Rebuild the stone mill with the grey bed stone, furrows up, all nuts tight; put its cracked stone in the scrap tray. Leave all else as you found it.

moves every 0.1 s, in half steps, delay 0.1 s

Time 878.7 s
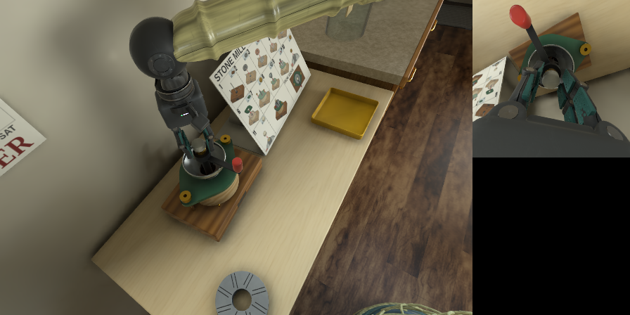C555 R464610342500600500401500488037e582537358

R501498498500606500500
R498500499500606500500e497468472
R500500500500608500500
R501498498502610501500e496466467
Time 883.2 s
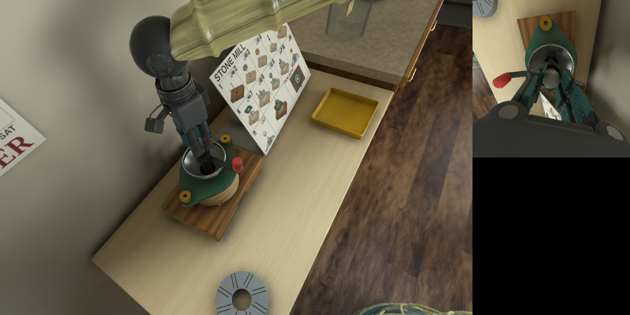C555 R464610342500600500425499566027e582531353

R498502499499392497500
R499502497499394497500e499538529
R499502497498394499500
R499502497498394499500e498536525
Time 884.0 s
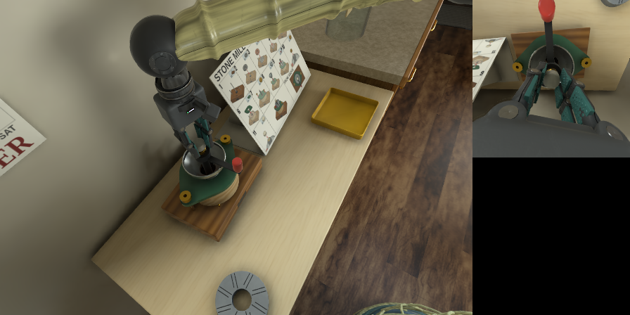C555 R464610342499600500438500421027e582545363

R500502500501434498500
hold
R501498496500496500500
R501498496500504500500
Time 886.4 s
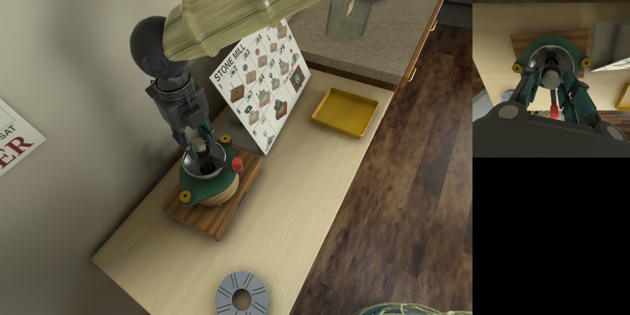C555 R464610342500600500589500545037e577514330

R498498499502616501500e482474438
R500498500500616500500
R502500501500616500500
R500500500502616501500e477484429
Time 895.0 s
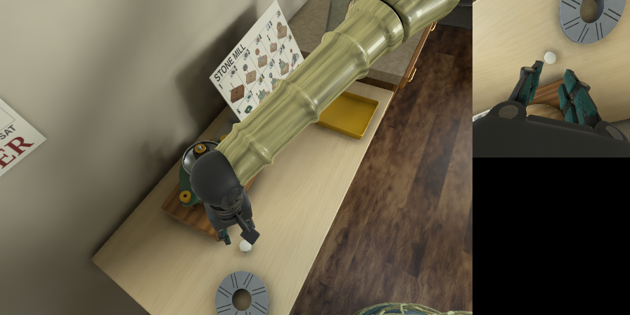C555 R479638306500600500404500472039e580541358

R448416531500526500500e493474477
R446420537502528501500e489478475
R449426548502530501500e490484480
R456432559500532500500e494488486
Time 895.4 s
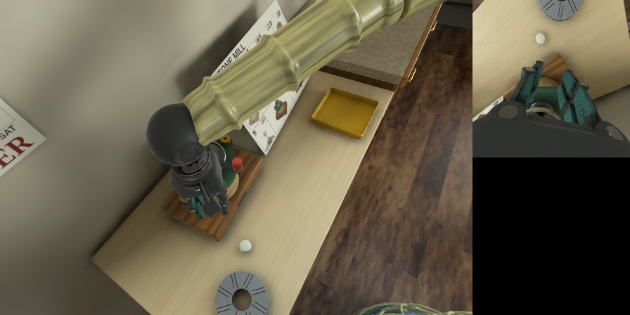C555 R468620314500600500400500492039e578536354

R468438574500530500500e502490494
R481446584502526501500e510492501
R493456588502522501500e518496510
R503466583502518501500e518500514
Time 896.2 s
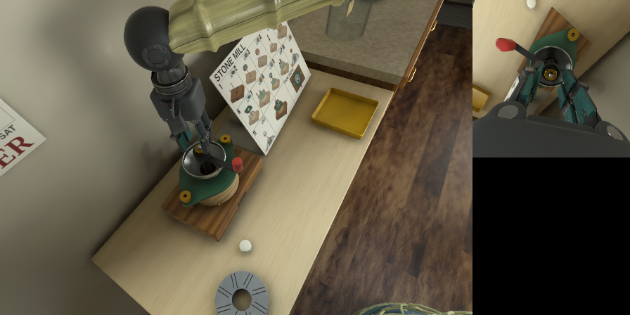C555 R464606342500600499402500519039e582535357

hold
hold
hold
R501518498
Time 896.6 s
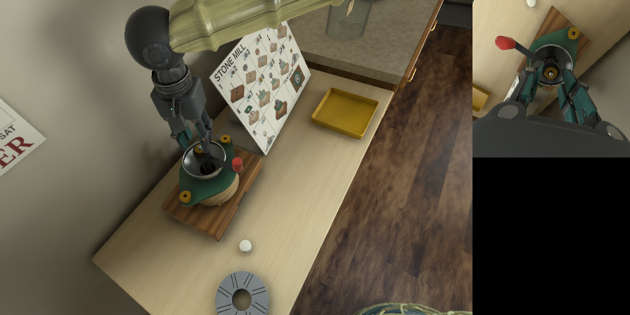C555 R464606342500600500402500519039e582535356

R501534496500502500500
R501536498
R501528498500500500478
R501514498
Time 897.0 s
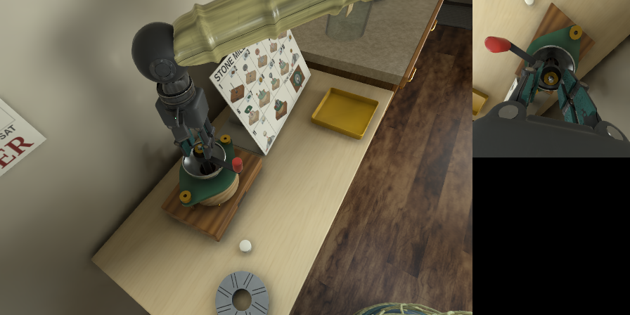C555 R464613342500600500402500520035e582537357

hold
hold
R500500500
R500486500
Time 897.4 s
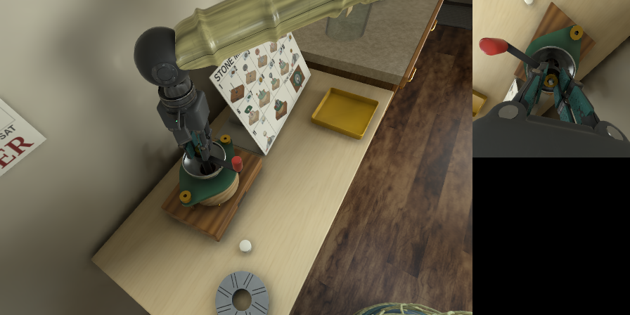C555 R464613342500600500402500519023e582537357

R502468501500502500490
R511458499e515484501
R526460498502506501500e525482506
R556470501500514500500
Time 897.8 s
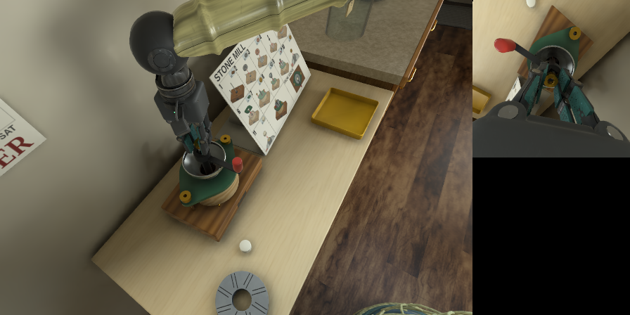C555 R467606342500600500402499522023e585534357

R584480502500524500500
R601498501500532500500
R602518502498536499500e588476528
R594546503499538497500e575490528
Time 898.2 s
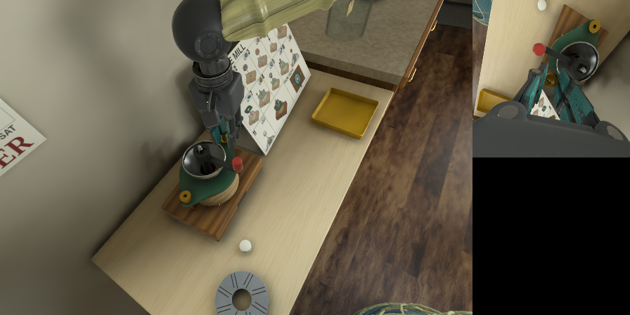C555 R487606342499600500410499543023e604526363

R583568504499540497500e560496524
R571582502501536498500e544502521
R561588499500532500500e532508519
R558594498500530500500e524512516
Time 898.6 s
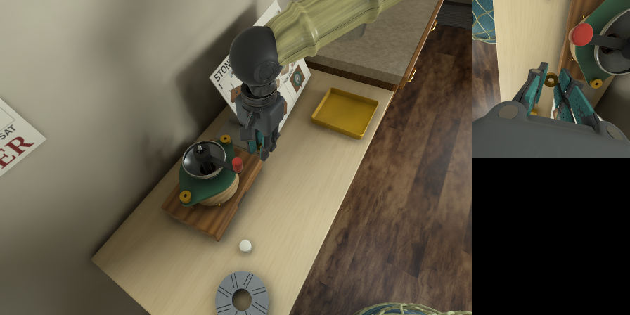C555 R503623343499600501425499566023e614527368

R556594497498528499500e518514516
R556592497500524500500e514514515
R556592495500520500500e512514514
R556590495500518500500e508516513
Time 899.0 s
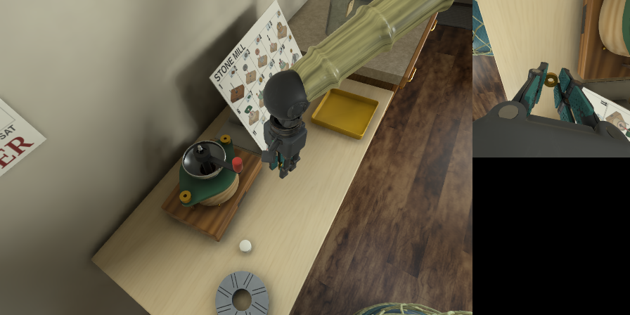C555 R515644342500600500439499579023e617530371

R552586494500516500500e504518514
R537576495500510500500
R520560498
R507542498
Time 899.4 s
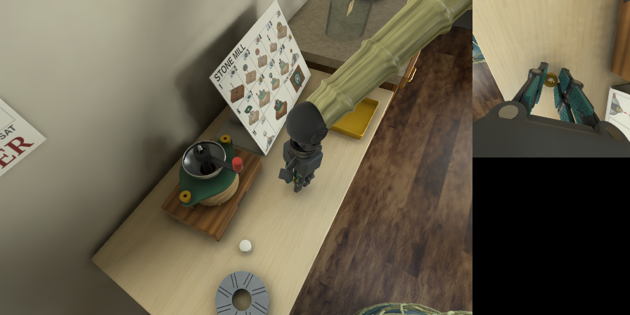C555 R523661342500600500445500584023e616534373

R501526498
R500512500500500500500
hold
hold
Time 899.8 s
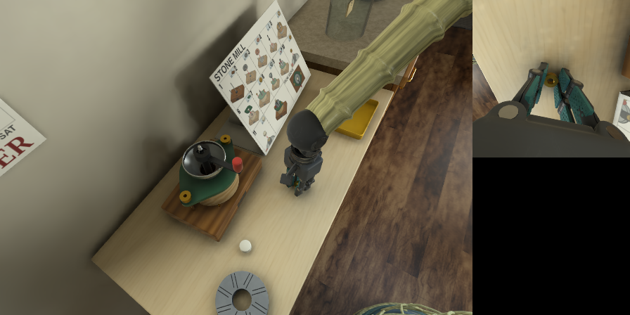C555 R524664342500600500445500584023e615534374

R498500499
hold
hold
R500500500
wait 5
R500500500500500500515
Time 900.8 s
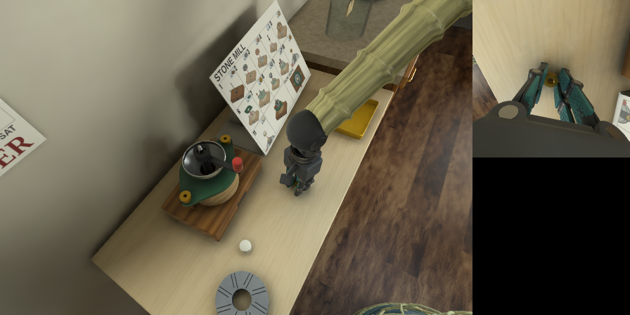C555 R524664342500600500445500584023e615534373

hold
hold
R499500497
R501494498
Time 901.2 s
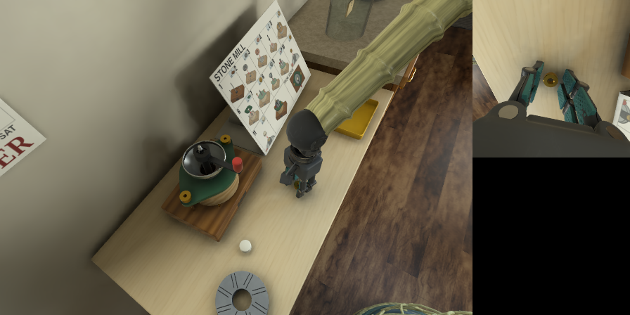C555 R523664342500600500445500584038e615534374

R500482500
R498462499500502500500
R494440498500506500500e522478490
R484420499500510500500e521470486
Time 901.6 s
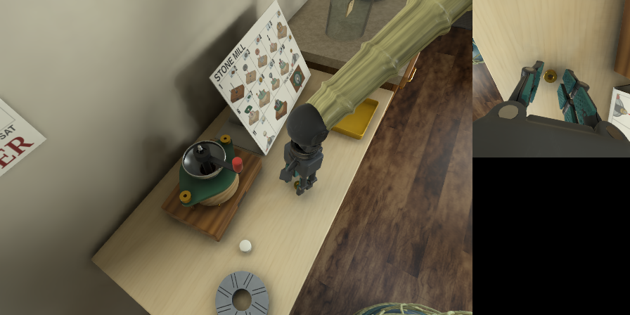C555 R523656342500600500447500585038e618531372

R471406499500518500500e513464479
R461402502501524498516e502462473
R455402502501526498500e495464469
R450404505500528500500e490466467
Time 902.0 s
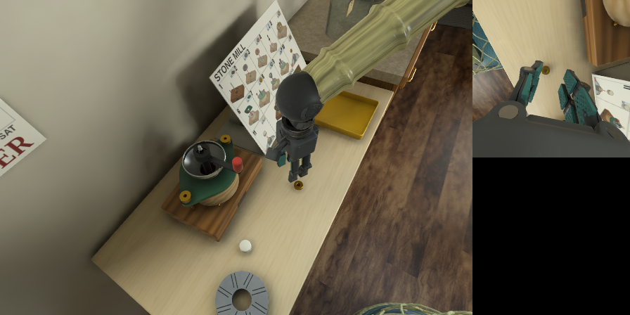C555 R515634342500600500461500592055e620523367

R447406508500530500500e483468467
R439410512500532500500e473470466
R432418514500534500500e464474463
R424426513502538501500e452478459
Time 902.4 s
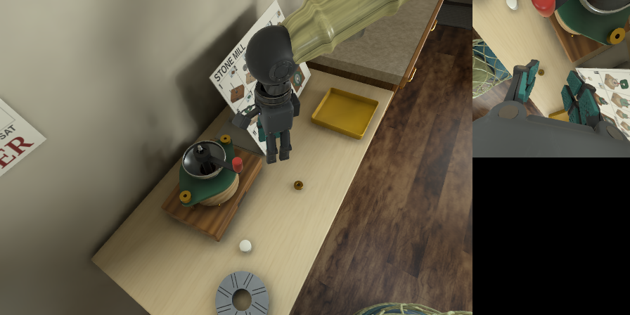C555 R502615344500600500485500599054e614516359

R417434511502544501500e439482455
R407450508502548501500e425490453
R398470503502550501500
R397494494500550500500
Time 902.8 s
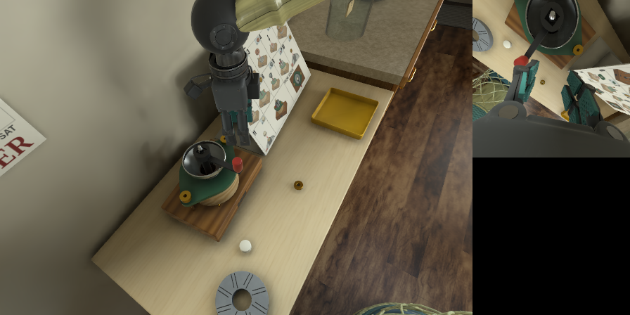C555 R482603346500600500521500598054e598514348

R401514482499548502500
R420530480501538503500
R449534483501524503500
R474528489501512503500e473514493
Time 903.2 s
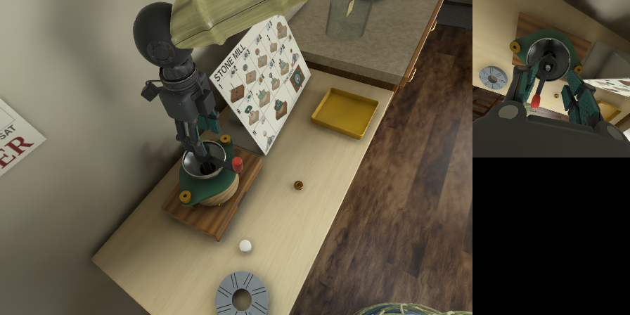C555 R465608342500600500547500588054e581518339

hold
hold
hold
R501500498
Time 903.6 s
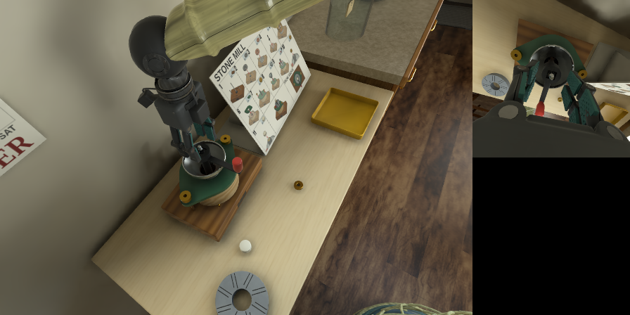C555 R464609342500600500549500587054e580519339

hold
R500502500
R500512500
R500524500500502500500
R500530500
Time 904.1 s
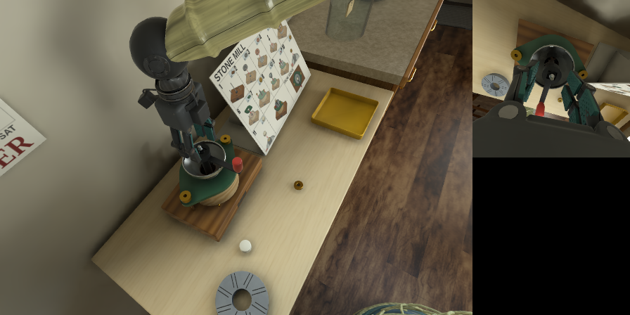C555 R464611342500600500549500587054e579520340

R500530500
R500524500
R500516500
R500508500
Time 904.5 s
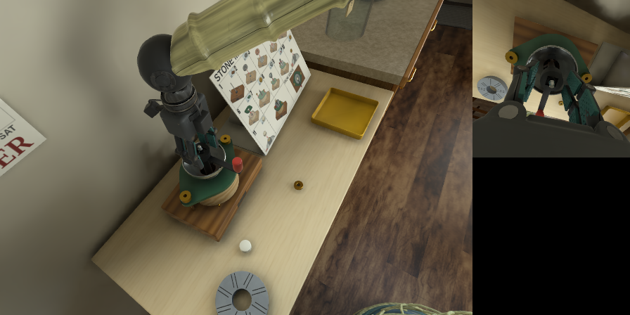C555 R464617342500600500549500587054e578521340

hold
R501500498500500500475
hold
hold
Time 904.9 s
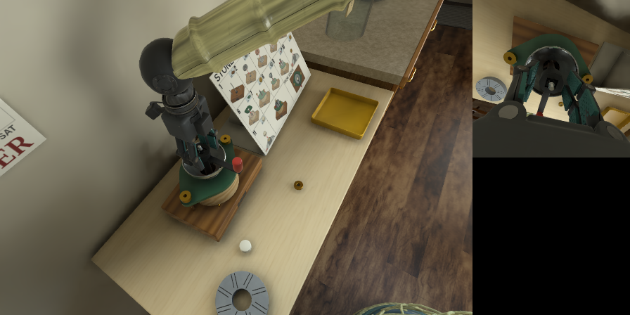C555 R464618342500600500550500587045e578521340

hold
R500496500
R500486500
R501474498
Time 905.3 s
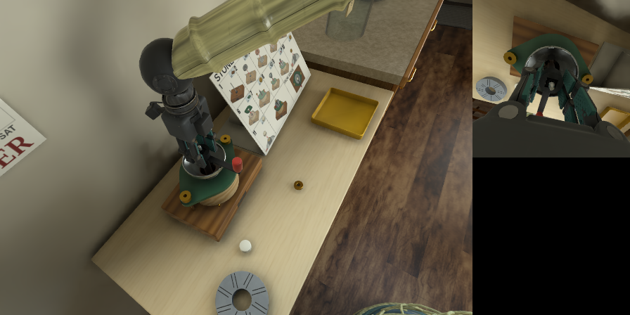C555 R464617342500600500549500587038e578521340

R501464498e507494498
R500458500e507494498
R503452503e511488497
R514448509e519482500
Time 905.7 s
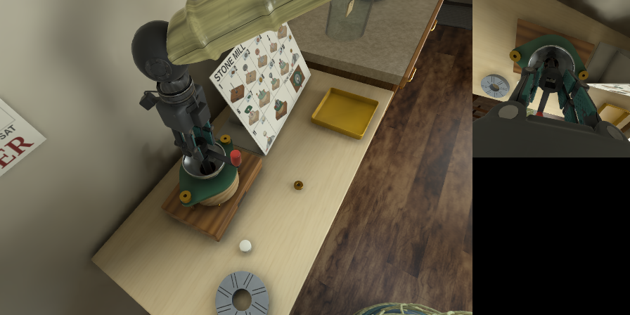C555 R464609342499600500549500587038e580519339

R537452522e539476510
R561462539501502498500e560474522
R580482551
R587504556498502499500
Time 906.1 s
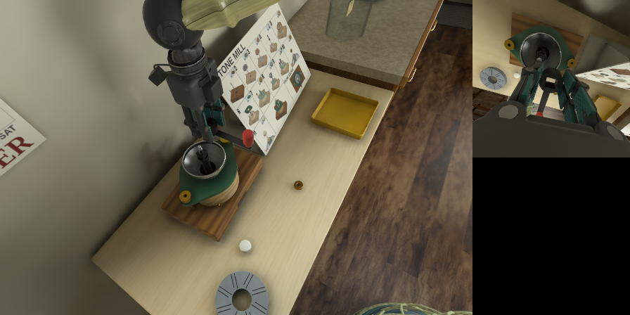C555 R476601350500600501550500586038e593513344

R583530548498504499500
R579550542e559502538
R571568535501502498500e548510539
R565576532501502498500e539514534
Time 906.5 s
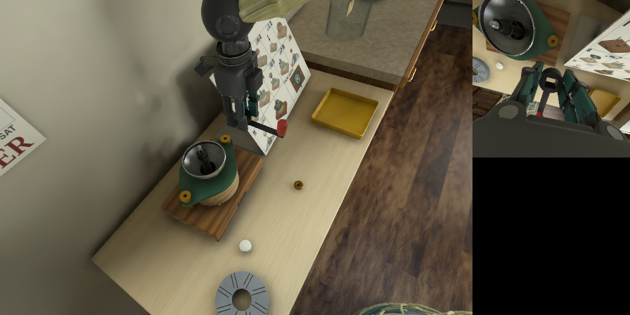C555 R493612360499600500552500585038e607513352

R562580529501502498500e532516531
R557582525500502500500e528518530
R557584527500502500500e524520529
R557584527e522522530
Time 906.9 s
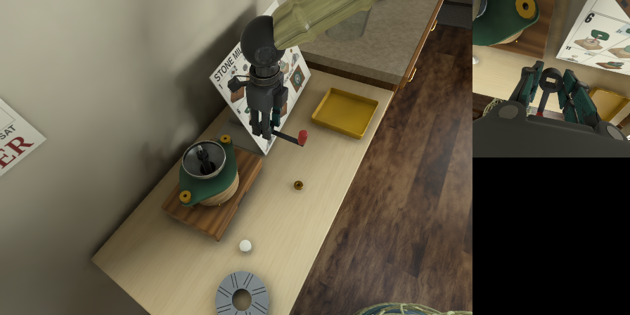C555 R506630366500600500553500585038e613517359

R557584527500502500500e520524530
R557584527e518526529
R555582526501502498500e516528528
R550576527e511526525
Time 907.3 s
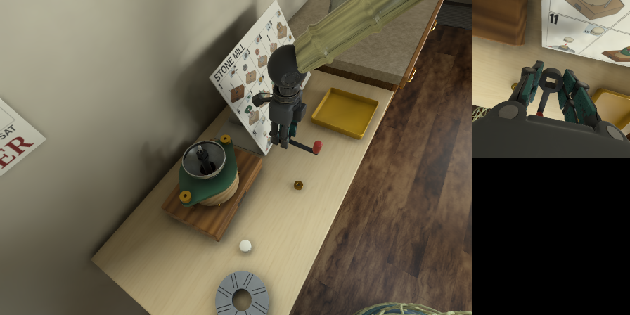C555 R519649373500600500554500584038e617523366

R534566517
R517552507
R504536501500500500500
R500524500
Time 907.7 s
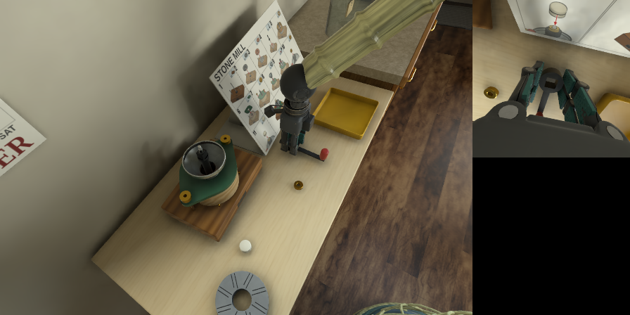C555 R523662375500600500555500584038e616527369

hold
R500502500
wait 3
R501500498
R501502498
R500506500
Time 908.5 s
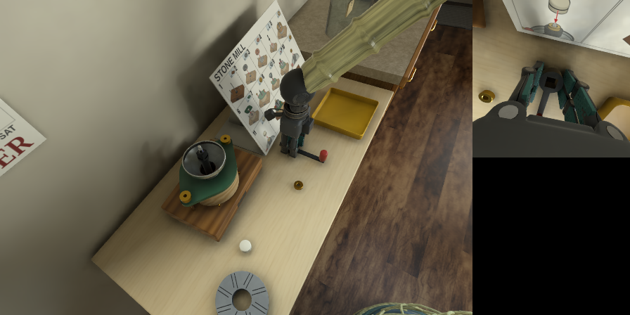C555 R524663375500600500555500584038e615528369

R500498500
hold
hold
hold
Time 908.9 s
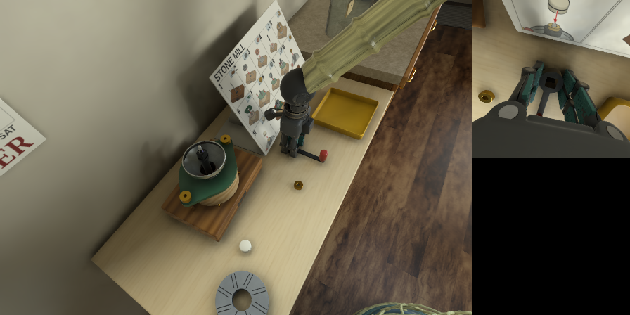C555 R524663376500600500555500584038e615528369

hold
hold
R499500497
R499504497500500500516
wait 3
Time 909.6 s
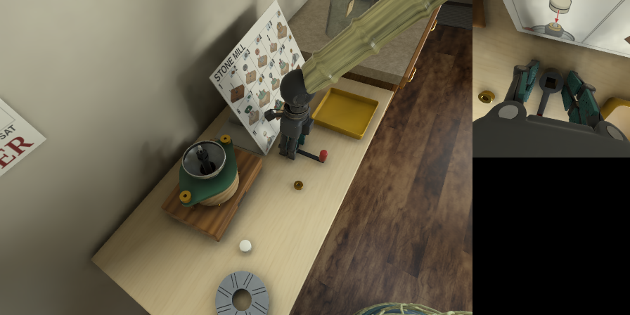C555 R523664375500600500555500584054e615528369

R500498500
R500482500
R500464500
R497450497500502500500
R490444492500504500500e514480488
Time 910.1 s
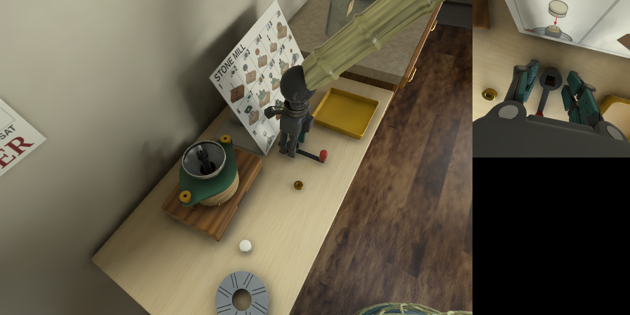C555 R523659375500600500555500584054e617525367

R469438486500512500500e496476480
R449434477500522500540e473472468
R431430473500528500540e458472461
R426428474501532498540e453476457
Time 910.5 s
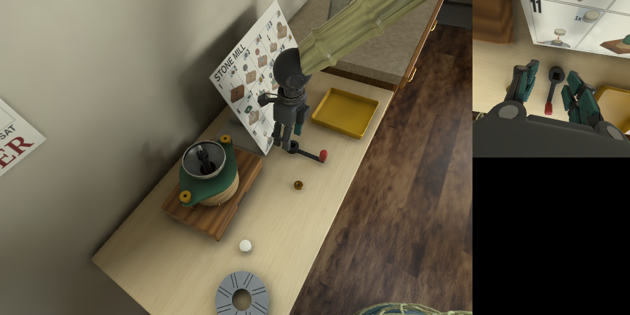C555 R515645372500600500565500576059e613519361

R423426477500534500540e449476456
R424428482500536500521e450478454
R422430481500538500500e446482453
R419432476500540500500e445484450
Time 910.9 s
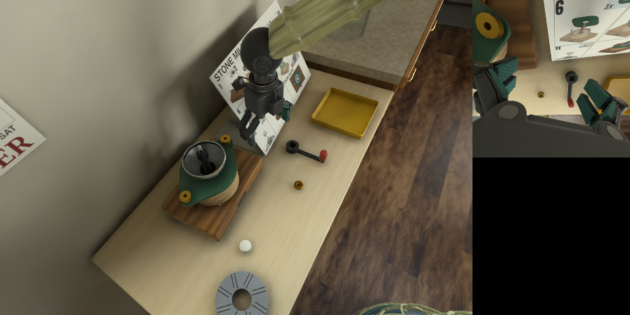C555 R499629367500600500583500556112e602514351

R417438471502542501500e440486445
R417448465502544501500
R417464450499546502500
R419480438499544502500
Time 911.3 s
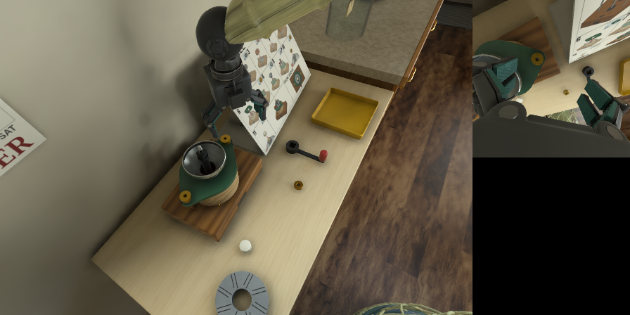C555 R480616360500600500596500526112e588512338

R429502428502540501500e432504438
R439518428502534501500e440508445
R457528444499522502500e455510462
R478528465499510502500e473510481
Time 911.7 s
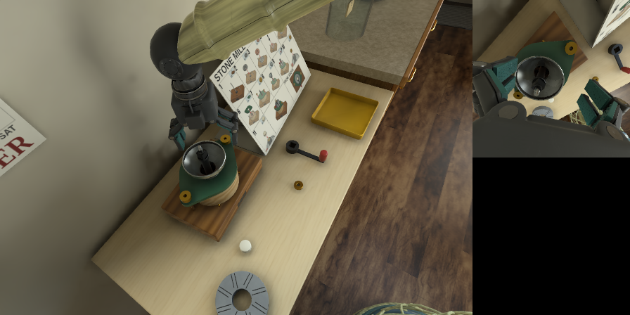C555 R466617345501600500600499498112e574514325

R492518485499504502500e490506492
Re498502499
R501498498
hold
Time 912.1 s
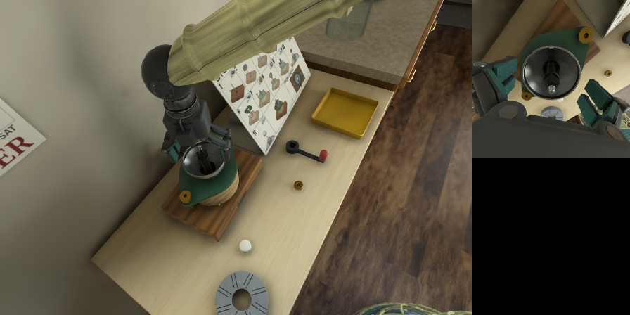C555 R464620342500600500600500495112e573514324

hold
hold
R500512500
R500524500
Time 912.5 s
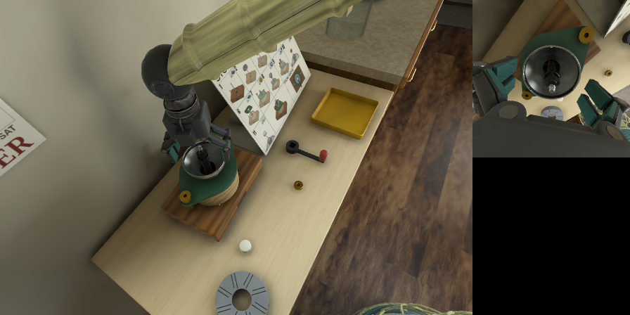C555 R464621341500600500600500495112e573515324

R500530500
R500530500
R500524500
R500518500
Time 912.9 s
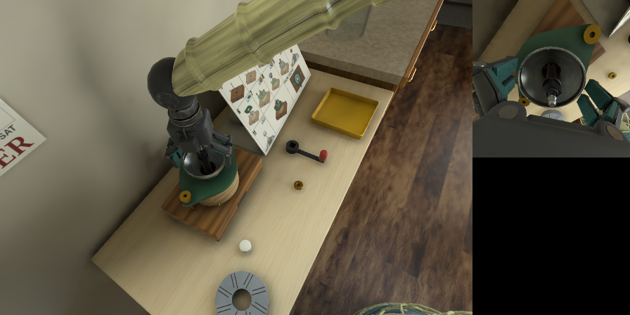C555 R464628342500600500600500495112e571517325

hold
R500502500
R500498500500500500490
hold
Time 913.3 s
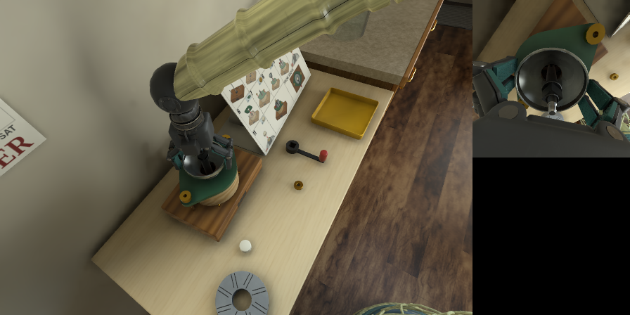C555 R464629342500600500600500495111e570517325

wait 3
R500500500500500500495
hold
hold
R501488498e506496502
R501474498e508492501
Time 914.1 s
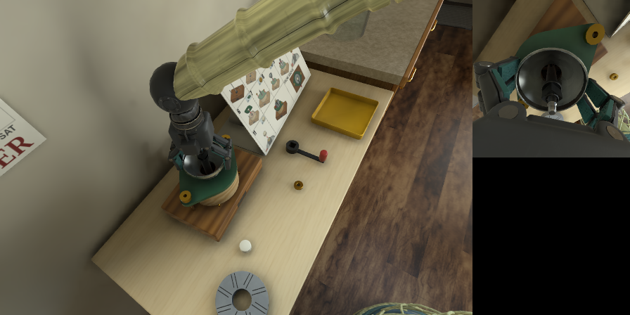C555 R464628342500600500600500495106e571517325

R500452500e514484496
R501434498e518480491
R501418498e520476490
R501408498e523474488
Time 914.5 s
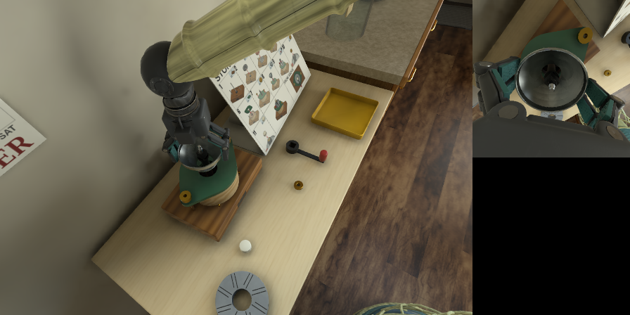C555 R464615342500600500600500495106e575513324

R504410501e523474488
R511420504501502498500e526474490
R529436507501508498500e535470495
R548454514500514500500
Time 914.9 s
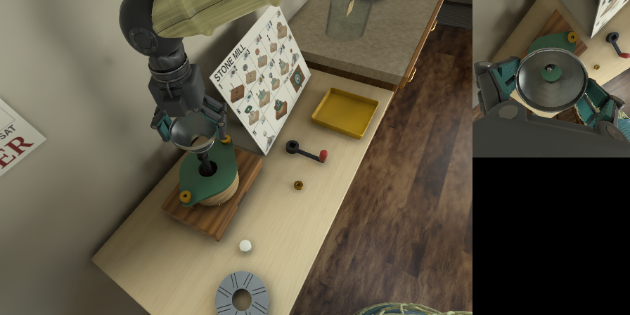C555 R467597342500600500600500492106e581506322

R568478518500518500500
R584502521500522500500
R588530520500526500500
R584550519500528500500e551476506
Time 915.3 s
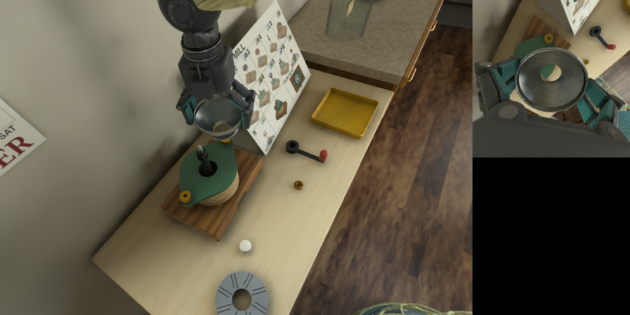C555 R484598347499600500597501476106e594498322

R576566518501528498500e535486507
R570576516501526498500e523492505
R565580513501522498500
R561582512500520500500
